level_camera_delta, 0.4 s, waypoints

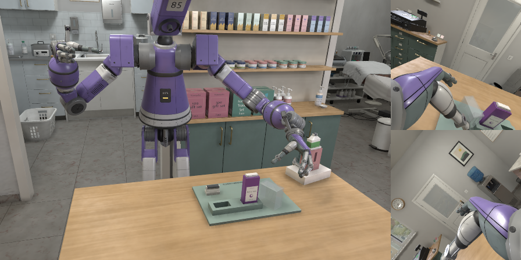R -367 105 1006, 94 4 -35, -35 -3 -94, 96, tips 15 -12 123, 21 106 124, 4 106 125, -13 107 122. L 331 462 901, -63 58 -52, -63 0 77, 93, tips 15 7 124, 24 -101 126, 6 -101 125, -10 -40 66. Base. Camera 1438, 1 35 94, 100 -3 0

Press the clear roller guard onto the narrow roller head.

R500500500500499500500 L495509494500500500501t500500500i500500500m500499501r500500500 B500500500
